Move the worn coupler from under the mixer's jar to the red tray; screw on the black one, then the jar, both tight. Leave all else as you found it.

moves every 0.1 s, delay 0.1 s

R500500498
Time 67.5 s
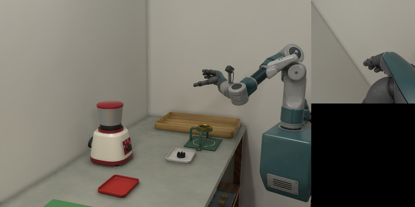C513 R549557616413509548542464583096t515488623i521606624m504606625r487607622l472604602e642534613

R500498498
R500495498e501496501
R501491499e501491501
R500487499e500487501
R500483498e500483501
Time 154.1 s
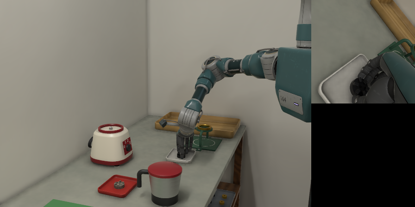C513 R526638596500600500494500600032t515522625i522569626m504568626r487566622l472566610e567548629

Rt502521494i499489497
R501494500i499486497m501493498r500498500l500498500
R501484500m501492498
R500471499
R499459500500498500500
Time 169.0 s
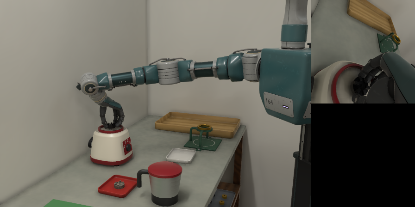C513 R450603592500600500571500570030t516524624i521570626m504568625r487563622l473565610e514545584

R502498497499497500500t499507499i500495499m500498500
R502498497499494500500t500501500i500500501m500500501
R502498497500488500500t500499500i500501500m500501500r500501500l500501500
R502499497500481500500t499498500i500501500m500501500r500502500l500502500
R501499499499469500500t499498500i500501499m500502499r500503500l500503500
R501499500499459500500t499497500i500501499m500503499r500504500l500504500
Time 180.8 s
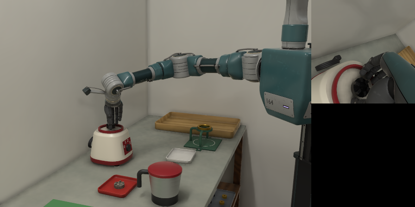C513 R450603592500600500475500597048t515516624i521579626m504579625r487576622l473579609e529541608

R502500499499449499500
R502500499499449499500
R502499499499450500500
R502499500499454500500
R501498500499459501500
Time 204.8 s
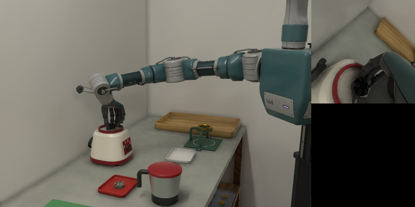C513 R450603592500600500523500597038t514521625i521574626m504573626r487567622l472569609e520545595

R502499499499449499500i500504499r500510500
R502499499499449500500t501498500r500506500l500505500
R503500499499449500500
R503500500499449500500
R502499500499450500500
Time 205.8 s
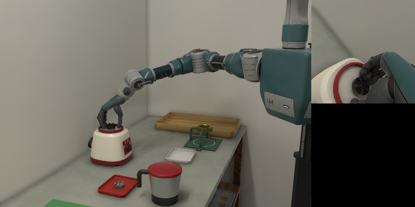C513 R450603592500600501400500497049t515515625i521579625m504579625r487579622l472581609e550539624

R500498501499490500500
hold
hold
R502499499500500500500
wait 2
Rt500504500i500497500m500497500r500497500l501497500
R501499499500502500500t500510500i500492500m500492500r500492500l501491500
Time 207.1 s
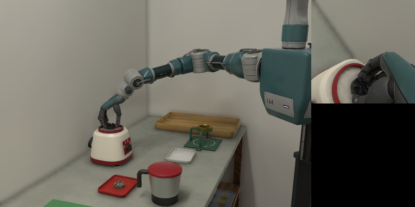C513 R450603592500600499400500499032t515523625i521571626m504570626r487565622l472567609e550539624

R501499499501545501500t502515496i500492498m500496498
R500499500501549501500t502515496i500490498m500493498r500499500l500499500
R500499500501551501500r500498500l500498500
R500498500500552501500t501515496m500495499
R500498500500552500500
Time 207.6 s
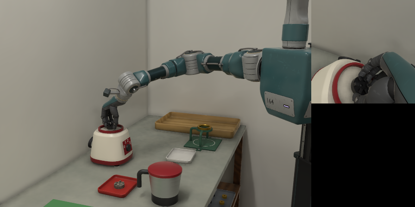C513 R450603592500600500431500573031t516525624i521571625m504570625r487566622l472568609e539540616

R500498500501551500500e464504464
R501498500501551500500
R501498500501552500500
R501498500500549500500
R502498500500544500500
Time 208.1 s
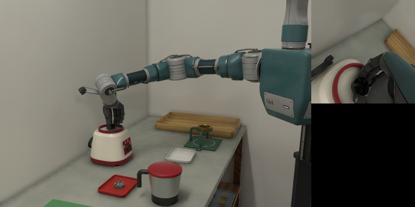C513 R450604592500600500520500598031t514524624i521570625m503570625r487565622l472567609e522544598

R502498500500535500500
R502498499500525500500
R502497499500513501500
R502497499500505501500
R503498500500501500500
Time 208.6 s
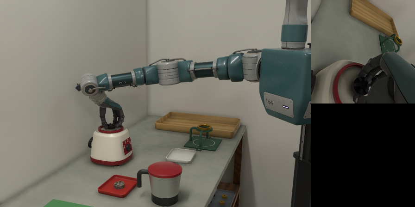C513 R449604592500600500570500572031t514525624i521571625m503570625r487565622l472567609e514546583

Rt504515496i499491498
Rt503513497i499492498
R502498500500498500500t501506499i500497499m500498499
R502498499500496500500t499500500i501500500m500501500
R503498499500491500500t499499500i500501500r500501500l500501500
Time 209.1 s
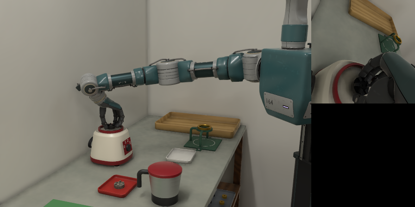C513 R450604592500600500569500572032t515524624i521571625m503570625r487565622l472567609e514546583

R502498499500484500500t499498500i500502500m500502500r500503500l500503500
R502499499500473500500t499498500i500502500m500503500r500504500l500504500
R502499499500461500500t499495500i500504500m500505500r500506500l500506500
R502500499499453500500t500493500i500505500m500506500r500511500l500511500
R502500499499450499500t501495500
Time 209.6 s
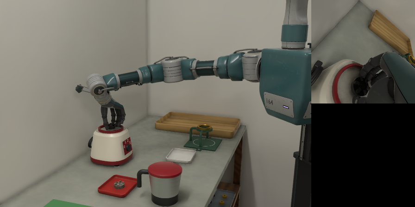C513 R450603592500600501535500594039t514520624i521575625m503574625r487570622l472572609e520544594

R502500499499450499500m501502500
R502500499499450500500
R502499499499449500500
R502499499500449500500
R502500499499449500500
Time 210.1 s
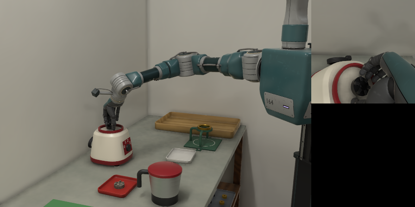C513 R450603592500600500444500583048t515516624i521578625m504578625r487579622l472581609e535541614

R501500499499450500500
R501499500499453500500
R501499500499458500500
R501499501499467501500
R500499500499476501500
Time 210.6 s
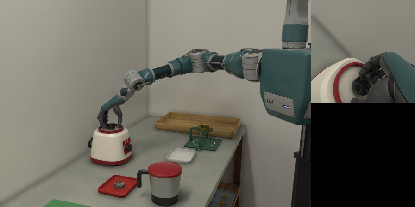C513 R450604592501600501400501507048t515516624i521578625m504578625r487579622l472581609e549538624

R500499500499486500500
R501499500
hold
hold
R502499499500502500500t500502500i500499500m500499500r500499500l500499500
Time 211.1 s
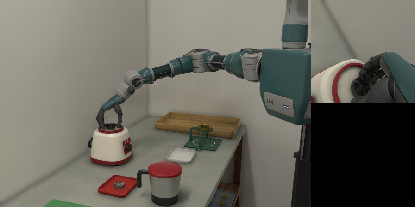C513 R450604592500600500401500484048t515516624i521578625m504578625r487579622l472581609e550538624

R501499499500504500500t500508500i500493500m500493500r500493500l500494500
R501499499500509500500t500513500i500488500m500488500r500488500l500488500
R501499499500515500500t500512500i500488500m500488500r500488500l500488500
R501499499500526500500t500501500i500499500m500500499r500495500l500495500
R501499499501536500500t502513496i499495498m500499498
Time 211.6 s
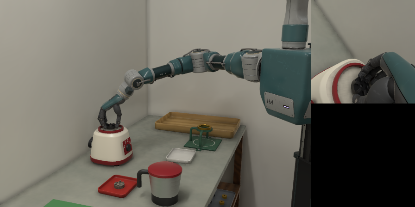C513 R450603592500600500400500497032t514523625i522570626m504570626r487568622l472570609e550538624

R501499499501541501500t503525491i499489496m500496497
R501499499501541501500t504531489i499484496m500493498e479501487
R500498499500536500500t504529490i499484496m500493498
R499498500501530500500t504529490i499481495m500490498r500498500l500498500
R500498500501525500500m501490497
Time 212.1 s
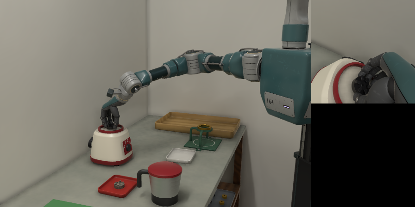C513 R450604592500600499421500562030t514526624i522571625m504571625r487567622l472569609e541540618

R501498500500521500500t505530489
R501498500500518500500
R501498500500517500500
R500498500500516500500
R500498500500516500500
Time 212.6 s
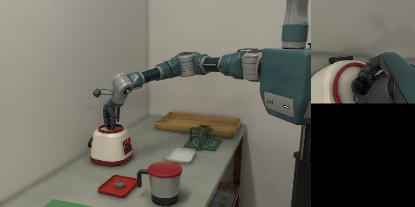C513 R450604592500600500451500587029t514526624i522570625m504570625r487565622l472567609e534541612

R501498500500516500500
R501498500501516500500
R501498500500516500500
R501498500500517500500
R500498500500517500500
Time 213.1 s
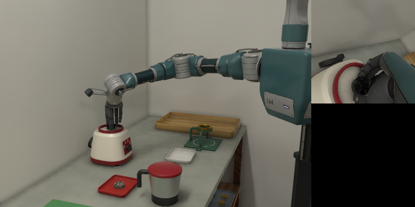C513 R450604592500600500479500598029t514526624i522570625m504570625r487565622l472567609e529542607

R501498500500516500500
R501497500500516500500
R501497500500516500500
R501498500500516500500
R501497500500516500500
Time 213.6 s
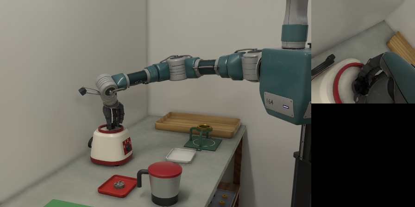C513 R450604592500600499510501600029t513526624i523570625m504570625r487565622l472567609e523544600

R502497500500517500500t508530489
R502497500501517500500
R502497500501516500500
R502497500500515500500t510530489
R502497499500512500500
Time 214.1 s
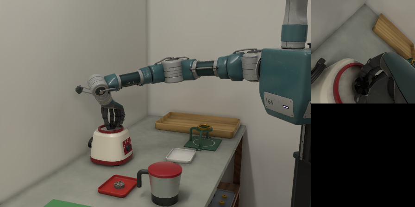C513 R449604592501600500539500592029t512526624i523569625m505570625r487565622l472567609e519545593

R502497499500509500500
R502497499500506501500
R502499499500499500500
Rt512530489i497482494
hold
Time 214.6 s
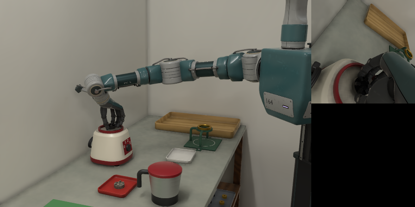C513 R449604592500600499549501587029t512526624i523570625m505571625r487565622l472567609e517546590

hold
hold
R502498499500505500500
R502498499500509500500
R503498499500510500500
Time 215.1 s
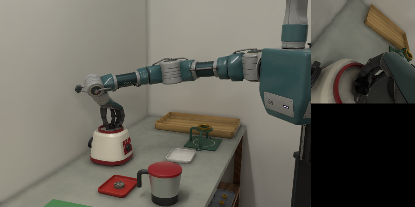C513 R449604592501600499552500586029t512526624i522570625m505571625r487565622l472567609e517546589

R503498499500510501500t513530489
R503498499500500500500
hold
Rt514531488
hold
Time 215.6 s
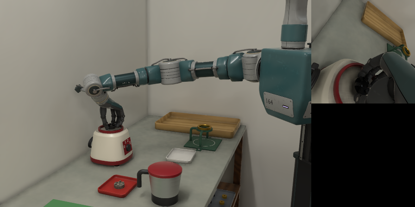C513 R449604592501600499555500584029t513526624i523570625m505571625r487565622l472567609e516546588

hold
Rt512529490
R503498499500500500500t506514497i498491498m500495499
R503498499500499500500t499500500i500501500m500500501
R502498499500499500500t500499500m500501500r500501500l500501500
R502496499500498500500t501499500i500502500m500502500r500502500l500502500
R503487498501495501500t501499500i500502500m500502500r500503500l500503500
R505478495501491501500t500498500i500503500m500503500r500504500l500504500
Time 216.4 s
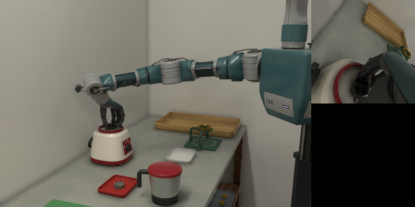C513 R449604592501600499552500585034t513523624i523572626m505573626r487566622l472568609e517546589

R513478481501486501500t501490500i499508500m500508500r500511500l500512500
R522484465501482502500t501486500i499513500m500513499r501512500l501514500e512484520
R529492453500479502500t501483500i499516500m500516499r500515500l501516500e509478516
R532497448500479502500t501483500i499517500m499517500r500516500l501514498
R533501447500480501500t501484500i499513500m499517500r500517500l500513496
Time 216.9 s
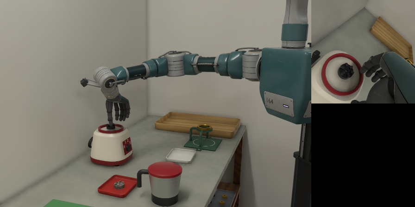C513 R458595579497600501526500596062t514509624i522586626m505587625r488581622l473585609e522538598

R533501448500480501500t501484498i500516497m500517498r500520499l500511495
R533500448499479502500t500484496i500516494m500516495r500519497l499514492
R533500448499479502500t500485494i500514493m500517491r500516495l499517489
R533501447499480501500t503482491i500517489m500514491r500514492l498519486
R533502447499481501500t501483488i499514490m500512491r500518487l497518485
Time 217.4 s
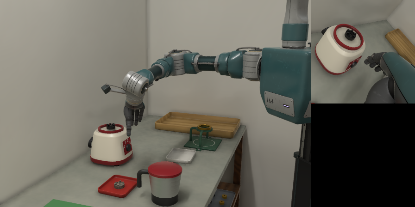C513 R475595552493600500488499599096t515483621i521612621m504614620r487610619l473605602e521538598

R533504447499482501500t496488491i500512491m500510492
R533506448499482502500t498495495i500506495m500506495
R533508448499483502500l499504496
R533509449498484502500t501499498
R530509453498486501500
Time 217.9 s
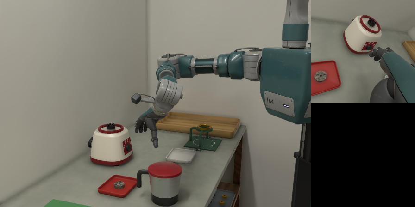C513 R493598524490599496455499589096t514466609i521628609m504629610r487628606l470622587e514541583

R527507458499487501500
R522506467499490501500
R516504475499493501500
R509502487499496500500
hold
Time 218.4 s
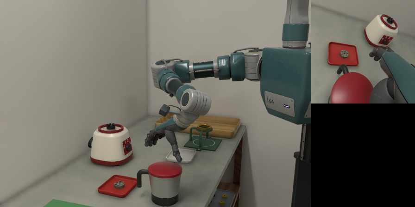C513 R506602503489599492437499578096t515466608i521628609m504629610r487628606l469624585e509545565

hold
R502509500500499500500t501502502i500497502m500498502r500498502l501499502e499492498
R504519500i500498501m500499500r500496503l501497504e498490496
R504522500500499500500t500509506i500495503m500497501r500497503e498491495
R503521500t500502503i500498503m500497503e498493495
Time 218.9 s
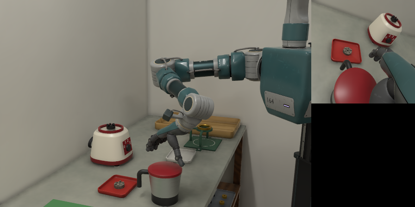C513 R507606502489599491436500576096t515467609i521626610m504627611r487627608l470622587e508542564

R502519500t500506504i500497502m500498502e499495492
R501516500t500497498i500500501m500500501e499495492
R501513500t500501500i500497501m500499500e499497496
R502510500t500508504i500494503m500497501
Rt500499499i500499500m500500501
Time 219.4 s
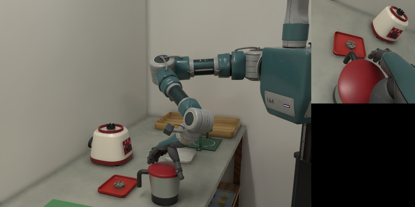C513 R507616503489599491435500576096t515471612i521623613m504625612r487625610l470621589e507540560

Rt500502502i500499501m500499501
Rt500506503i500497502m500498501
R501500499t500506504i500497502
Rt492495498i501495504m500496505r499496505
Rt489502501i501493504m500494504r499490506
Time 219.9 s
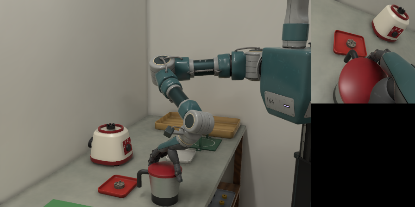C513 R507617503489599491435500576096t515479617i521618615m504622614r487625610l470621589e507541560

Rt489514505i501495504m499489504r499487506
Rt490516505i500495504m499489504r498487505
Rt495522505i500495503m499491503r498487504
Rt495532504i499495503m501495504r499487503
Rt496534503i500487505m501489503r500486503
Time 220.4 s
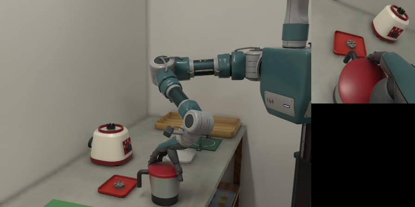C513 R507617503489599491435500576096t501488621i522617618m503613620r485609618l470621589e507540559

Rt496532503m501488502r500486503
Rt498530503
Rt500530504i500489504r500487502
Rt501531505m500489502r500488502
Rt502531505i499490504
Ri499491504m500490502r500489502
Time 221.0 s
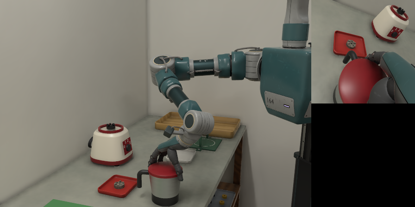C513 R507617503489599491435500576096t497490620i523615619m503612621r484606619l470620589e507540559

R502499499t503531505i498491504
R502490500500500501500e499487500
R501478500499500502500e499475500
R500462500498500502500e501460503
R499449503e505453507
